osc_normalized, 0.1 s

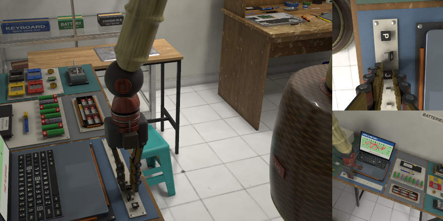R 551 -79 28, 1 -1 -100, 99 15 0, 15. Base. Camera 598 672 628, -16 -87 -47, -98 18 1

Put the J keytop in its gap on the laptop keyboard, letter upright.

[0.024, -0.007, 0.021, 0.000, 0.000, 0.000, 0.88, 0.000, 0.000, 0.000]
